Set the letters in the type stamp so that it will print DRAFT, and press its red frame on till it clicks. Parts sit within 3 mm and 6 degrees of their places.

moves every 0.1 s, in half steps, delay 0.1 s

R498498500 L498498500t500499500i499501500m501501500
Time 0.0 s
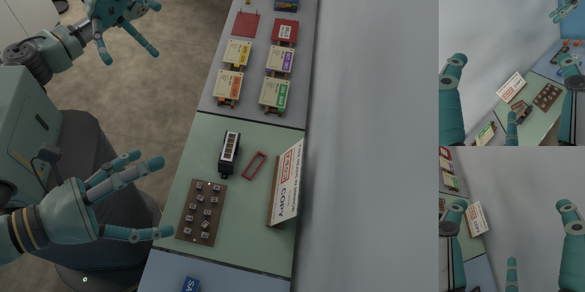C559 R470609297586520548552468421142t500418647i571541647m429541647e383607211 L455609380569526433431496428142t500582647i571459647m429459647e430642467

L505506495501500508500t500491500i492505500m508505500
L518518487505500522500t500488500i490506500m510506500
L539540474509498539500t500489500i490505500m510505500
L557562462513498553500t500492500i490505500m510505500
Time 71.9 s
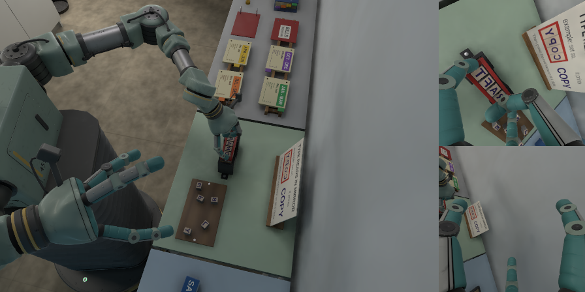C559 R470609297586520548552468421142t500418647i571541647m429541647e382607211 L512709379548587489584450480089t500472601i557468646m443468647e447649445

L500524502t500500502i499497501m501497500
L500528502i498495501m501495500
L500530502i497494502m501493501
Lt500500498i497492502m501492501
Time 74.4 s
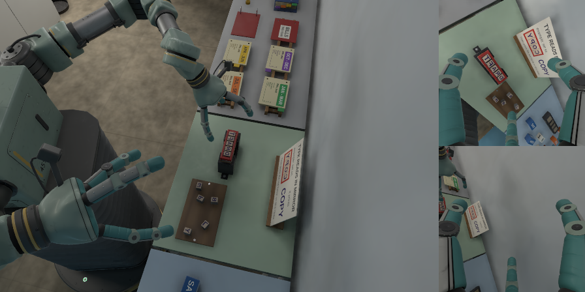C559 R470609297586520548552468421142t500418647i571541647m429541647e382607211 L503678381548587489585450480139t500569646i571460647m429459646e442630450

Lm501500500
Lm503501500
Li499500500m504502500
Li497501500m505503500
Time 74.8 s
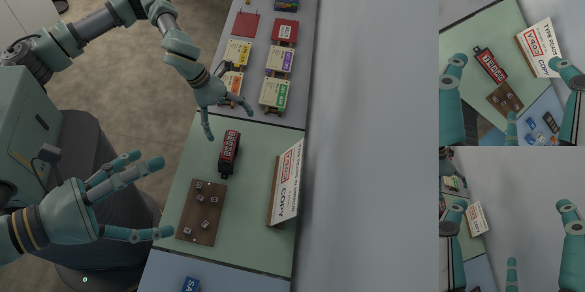C559 R470609297586520548552468421142t500418647i571541647m429541647e382607211 L503678381548587489585450480139t500570646i571460647m430460647e442630450

Li496502500m505503500
Li495503500m505503500
Li495503499m504502500
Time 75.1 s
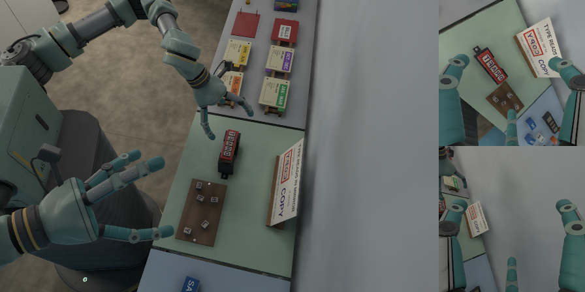C559 R470609297586520548552468421142t500418647i571541647m429541647e382607211 L503678381548587489585450480132t500570646i568461647m435463647e442630450

Li495503499
hold
Li498501500
done
